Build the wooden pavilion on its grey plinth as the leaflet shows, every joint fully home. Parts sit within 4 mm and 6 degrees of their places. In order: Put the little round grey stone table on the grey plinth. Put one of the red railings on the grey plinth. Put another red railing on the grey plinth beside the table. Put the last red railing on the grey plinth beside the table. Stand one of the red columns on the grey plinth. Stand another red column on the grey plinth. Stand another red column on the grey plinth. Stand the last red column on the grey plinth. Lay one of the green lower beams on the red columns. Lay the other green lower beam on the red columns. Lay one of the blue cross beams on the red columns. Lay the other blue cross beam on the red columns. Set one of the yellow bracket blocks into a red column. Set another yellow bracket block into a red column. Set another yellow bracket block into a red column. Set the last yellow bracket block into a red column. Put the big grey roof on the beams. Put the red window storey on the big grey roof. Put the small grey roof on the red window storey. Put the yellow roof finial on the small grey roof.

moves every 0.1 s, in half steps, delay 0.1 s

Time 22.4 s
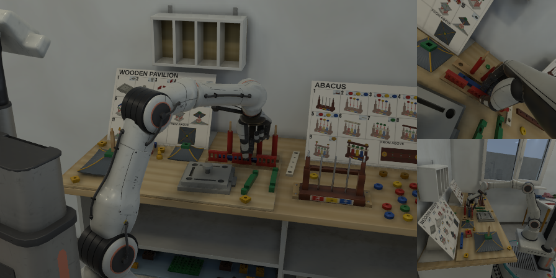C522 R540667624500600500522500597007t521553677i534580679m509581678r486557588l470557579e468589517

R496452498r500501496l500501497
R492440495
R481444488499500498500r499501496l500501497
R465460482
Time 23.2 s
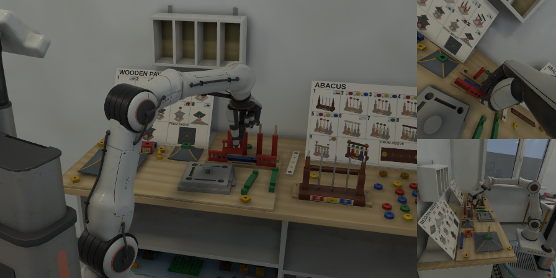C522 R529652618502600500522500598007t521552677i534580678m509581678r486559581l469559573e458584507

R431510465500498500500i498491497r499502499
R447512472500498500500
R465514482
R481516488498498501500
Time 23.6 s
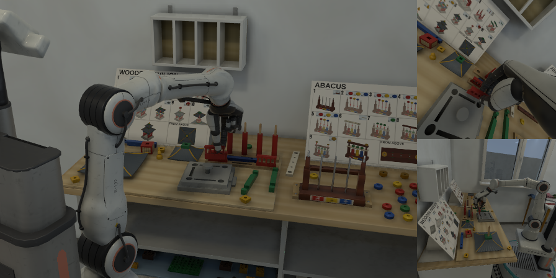C522 R515654612503600500521499598007t521552677i534580678m509581678r486561579l469560572e448581496

R492510495
hold
hold
hold
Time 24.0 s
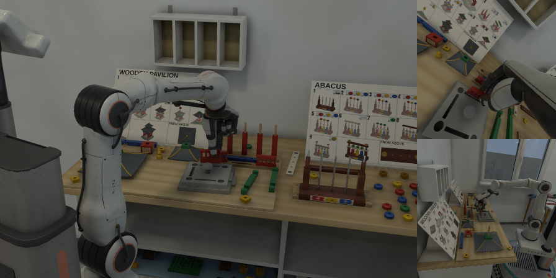C522 R511657610503600500520499598007t521552677i534580679m509581678r485561579l469560572e446581495

R500504500497500507500
R500510500496500509500
R502510499497500507500
R501508497
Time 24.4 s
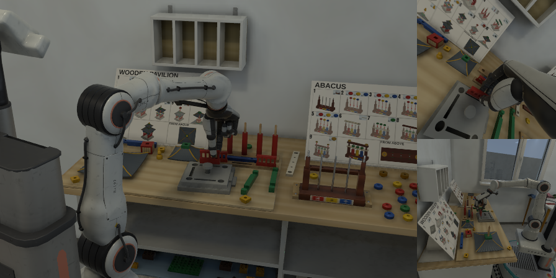C522 R511658610501600499520501598007t521552677i534580679m509581678r485561579l469560572e448581497

R501508497
R499510498
hold
hold
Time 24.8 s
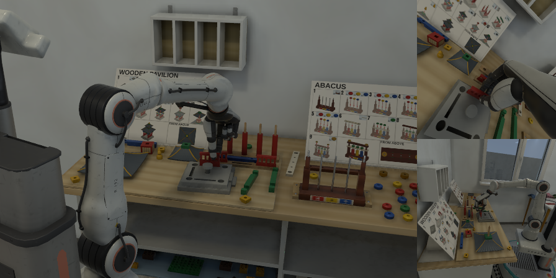C522 R511660610499600498520503598007t521552677i534580679m509581678r485561579l469560572e448582497

R501496497
R501490497
R501490497503502498500
R499494498508502497500
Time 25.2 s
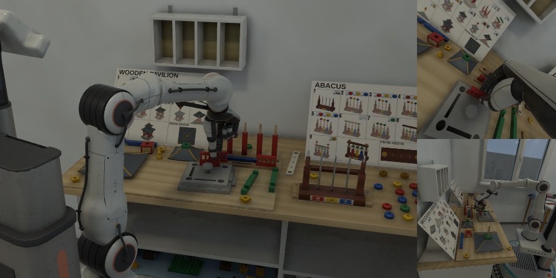C522 R511659610499600498520503598007t521552677i534580679m509581678r485561579l469560572e448582497

R499500498
R501502497
R499506498
R499508498
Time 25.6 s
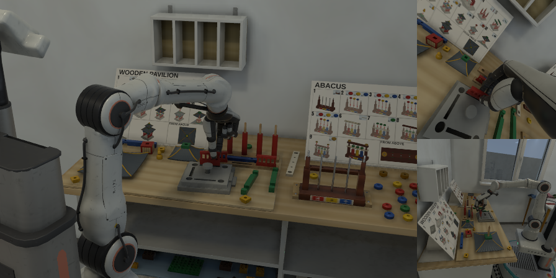C522 R511659610500600501521499598007t521552677i534580679m509581678r485561579l469560572e447581495

hold
hold
R500498500
R500494500
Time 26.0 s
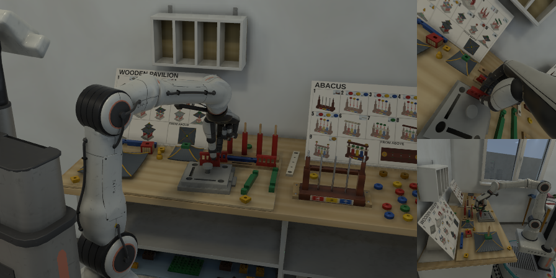C522 R511660610500600501521499598007t521552677i534580679m509581678r485561579l469560572e447581495

R501494497
R500496496500498500500
Rt503515495
R499502498
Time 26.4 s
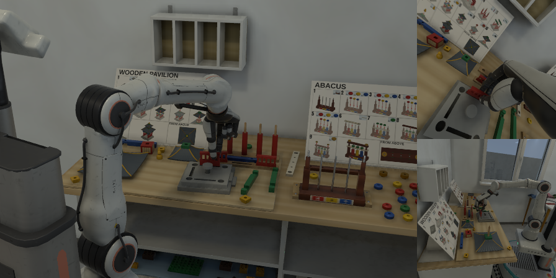C522 R511659610500600501520499598007t521552677i534580679m509581678r485561579l469560572e447581495

R499506498
R499508498
R500504500
hold
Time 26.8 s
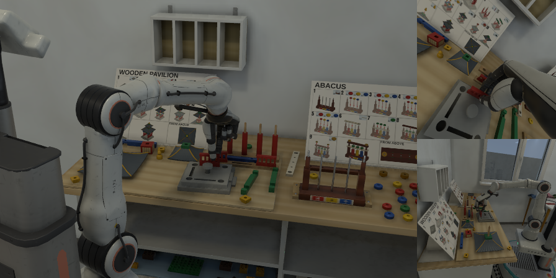C522 R511661609500600501520499598007t522552677i534580679m509581678r485561579l469560572e447581495

hold
hold
R502504499
R502508499
R502510499
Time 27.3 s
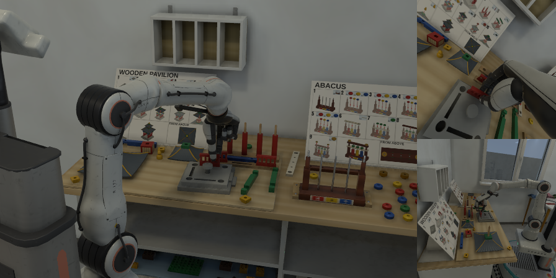C522 R511661610500600501520499598007t522552677i534580679m509581678r485561579l469560572e447581496

R500508500t502511497i499493498m499494498
Rt501504499i500498499m500498499
R499502498t500499500i500501500m500501500
Rt500499500
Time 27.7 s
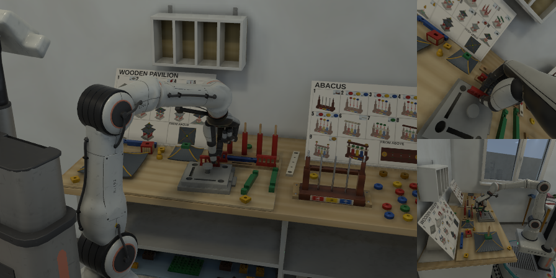C522 R511663610500600501520499598008t522552677i535580679m509581678r485561579l469560572e448581496

Rt500498500i499502500m500502500
R500500500t500498500i500502500m500503500
Rt500495500i500507500m500506500r500499502l500499502
Rt500495500
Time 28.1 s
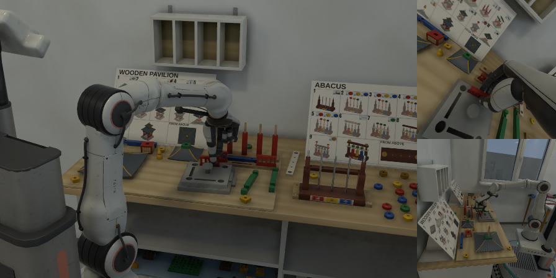C522 R511664610500600501520499598013t521549677i534583679m509584678r485561579l469560572e448581496

Rm500503500r500497509l501497507
Rr500498506l502496506
R501496497i499500499r501497506l501498508
R500482500r500498505l500500504
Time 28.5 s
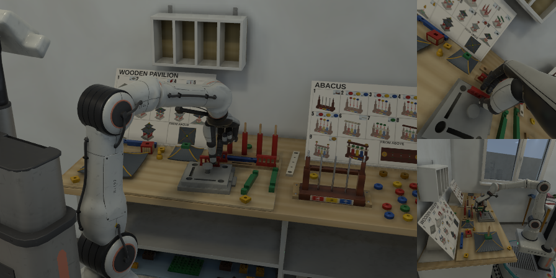C522 R511664610500600501520499598023t521545677i534589679m509588678r486558587l469556579e448581496

R499466503t500498500i500501500m500501500l500501504
R501452513t500497500i500503500m500502500r500500503
R504450528499502498500r500501502l501500502
R507466548m500502500r500501502l501499501
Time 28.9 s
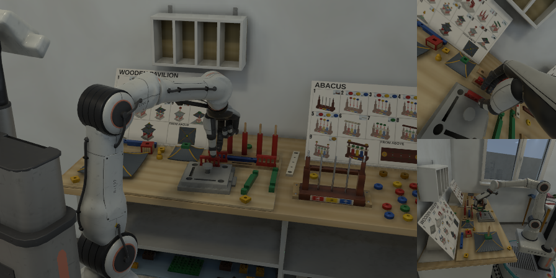C522 R511657611500600501520499598025t521543677i534589678m509589678r486556591l469556583e448581496

R507488564500502500500r500501502l501499501
R509506567500502500500
R507516560500502500500r500500501
R505520542500502500500
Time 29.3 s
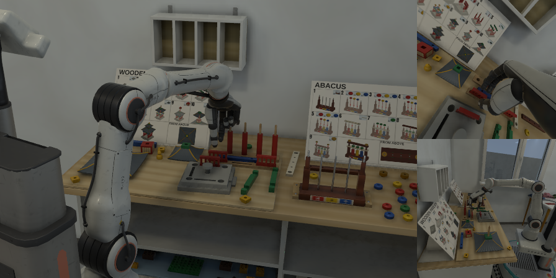C522 R513654626500600499522501598028t521542677i533591678m509591678r486557593l470555585e453583506

R501518523502502499500
R500510507
R500502500
hold
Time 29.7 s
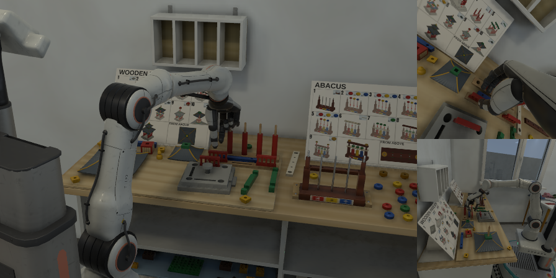C522 R514658630500600499523501597028t521542677i533591678m509591678r486557594l470555585e456585511

hold
R501506497
R501514497
R499524498
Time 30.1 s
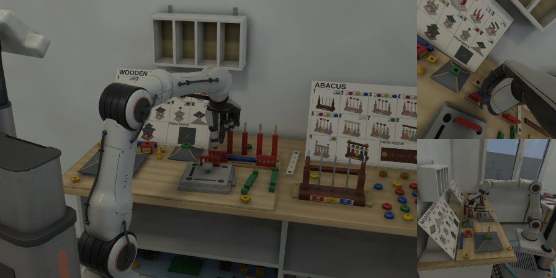C522 R514658630500600500523500597028t521542677i533591678m509591678r486557594l470555585e456585511

R499532498
R499534498
R501530497t500504500i500497500m500497500
R502516499t500506500i500495500m500495500
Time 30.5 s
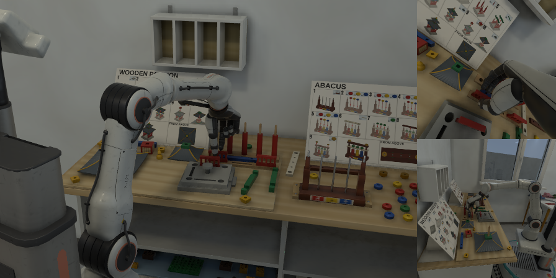C522 R514665630500600499523501597028t521542677i533591678m509591678r486557594l470555585e456585512

R499506498m500495500
R499500498t500505500i500495500m500495500
Rt500505500i500495500m500495500
Rt500505500i500495500m500495500
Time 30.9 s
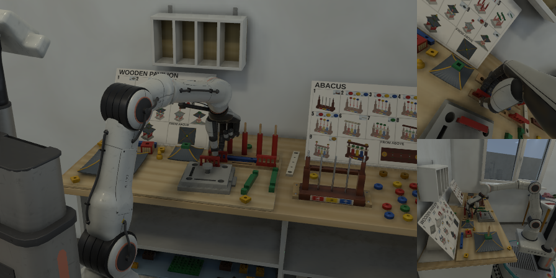C522 R514667630500600500523500597015t521549677i534585678m509585678r486557594l470555585e457585512

Rt500505500i500495500m500495500
Rt500501500i500495500m500499500
Rt500505498i500498499m499498499
Rt501511496i499497498m499496497r500501497l500501497
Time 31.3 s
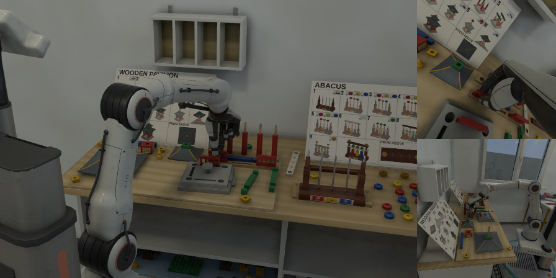C522 R514667630500600500523500597010t521550678i534581679m509582679r486557594l470555585e457585512

Rt501517494i499495497m499493496r500500496l501500496
Ri498493498r500500496l501501496
Rr500500496l501501496
R499496498t501513496i498493498r500500496l501501496
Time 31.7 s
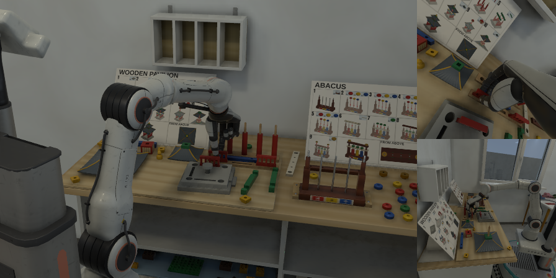C522 R514667630500600500523500597007t521553676i534582678m509581678r486557590l470556581e457585512

R499482498r500500496
R500462496i499493497r500501496l500501497
R498440489r499501496l500501497
R494426480
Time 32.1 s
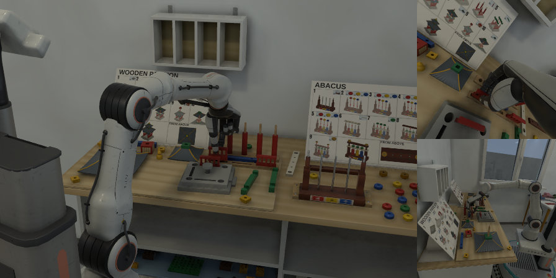C522 R514662630500600500523500597007t521553676i533581678m509581677r486558585l470557576e456585511

R490424461500498500500r499501497l500501497
R484436441
R479452418500496500500
R476470406498494501500r500502498l500501499
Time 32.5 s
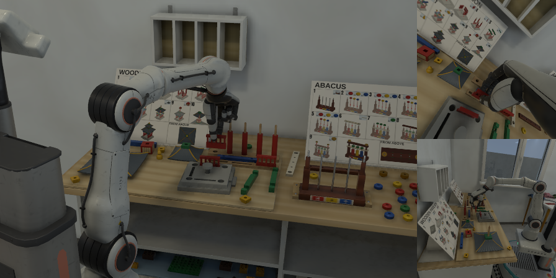C522 R511647620501600501522499598007t521553676i533581678m509581677r486558581l469559573e452583503

R474488398498494501500
R472502395498494501500
R472516399
R476528409497496502500
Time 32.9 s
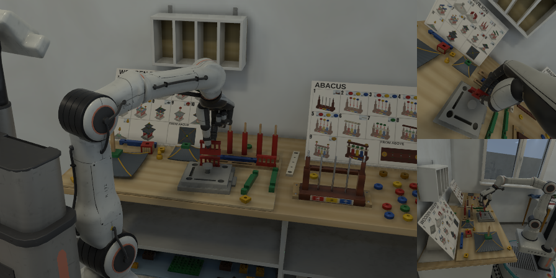C522 R506646599501600502518498598007t521553676i533581678m509581677r486560580l469560572e440581487

R482542426497496502500
R487546454
R494544475497498502500
R497532488
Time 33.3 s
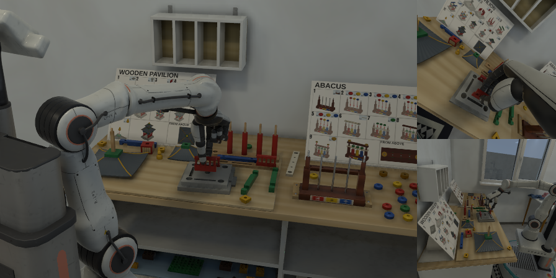C522 R502654586501600502516498599007t521553676i533581678m509581677r486560580l469560572e431583477

R500518496
hold
hold
hold
hold
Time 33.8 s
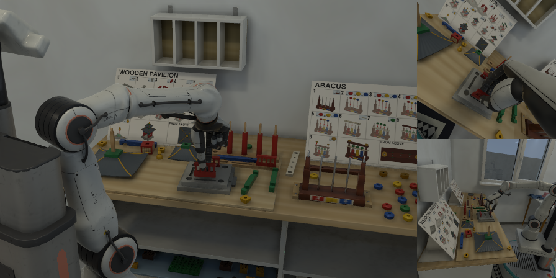C522 R502657585500600501516499599007t521553676i533581678m509581677r486560580l469560572e431583477

hold
R500500500
hold
R500500500
R500500500
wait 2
R500504500
R500510500500502500500
R499512498
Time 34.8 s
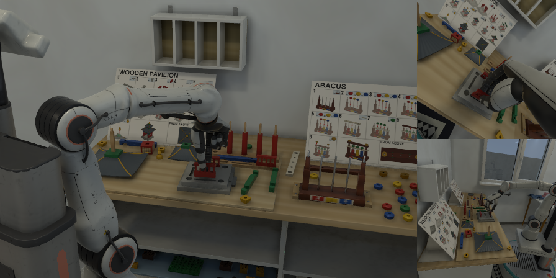C522 R502658585500600501516499599007t521553676i533581678m509581677r486560580l469560572e431583477

R499508498
R500508500
R502508499
R502506499
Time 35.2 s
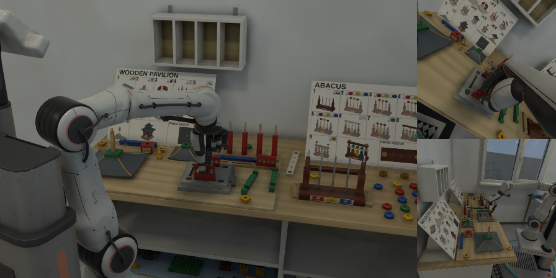C522 R502660585500600500516499599007t521553676i533581678m509581677r486560580l469560572e431583477

hold
hold
hold
R499504498
R500510500
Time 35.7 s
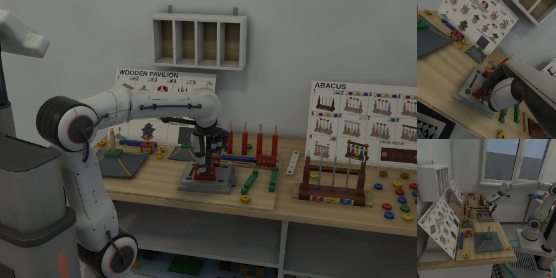C522 R502661585500600501516499599007t521553676i533581678m509581677r486560580l469560572e431583478

R500512500
R500510500t501510497i499494498m500495498r500501499
R501506497t500503499i500498499m500498499r500501500
Rt500499500i500501500m500501500r500499500
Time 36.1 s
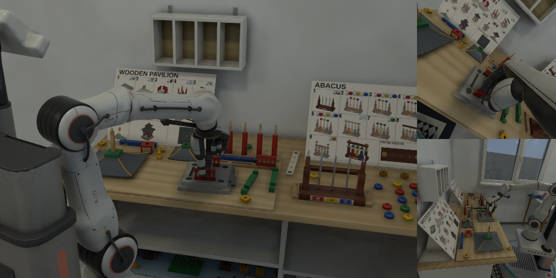C522 R502664585500600500516500599007t521553676i533581678m509581677r486560580l469560572e432583478

R500502500t500499500i500502500r500499500
R500502500t500498500i500502500m500502500
Rt500498500i500502500m500503500
Rt500495500i500505500m500506500r500500502l500499502
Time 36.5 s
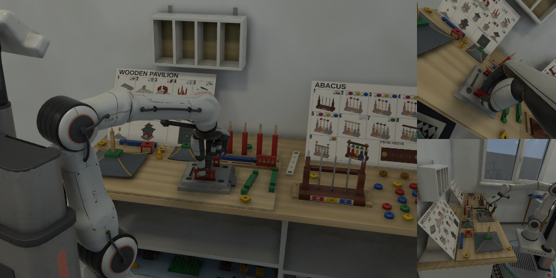C522 R502664585500600501516499599011t521551676i534583678m509583678r486560580l469560572e432583478

Rt500495500i500504500m500506500r500499502l500500504
Rm500506501r500498508l500498505
Rm500505501r500499506l501497508
Rm500505501r500499504
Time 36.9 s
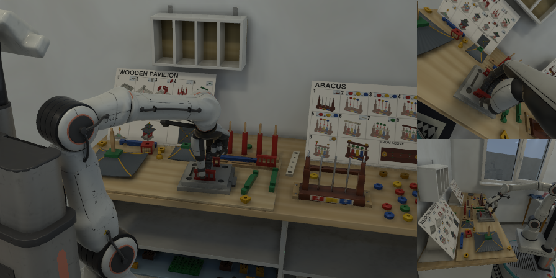C522 R502664585500600501516499599021t521546676i534588678m509587677r486558583l468559576e431583478

Rr500500503l501500504
Rm501504502r500500503l501500502
Rm501504502r500500503l501500502
R500494500r500500503
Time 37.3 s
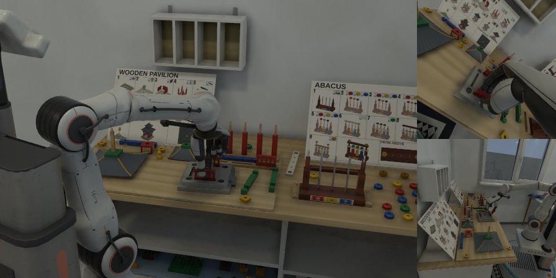C522 R502664585501600501517499599022t521545676i534588678m509589677r486558589l469557582e431583478

R500480500m500504502r500500503l500499502
R505462504r500500503
R513452509m500497500
R529454520t500497500i500503500m500499499
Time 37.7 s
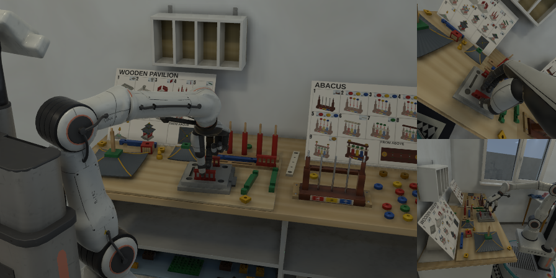C522 R502660585500600501516499599024t521545676i534588678m509593679r486557593l469555585e431583478

R549468533498502501500m500499499
R568482545
R580496551500502500500
R583504554502504499500
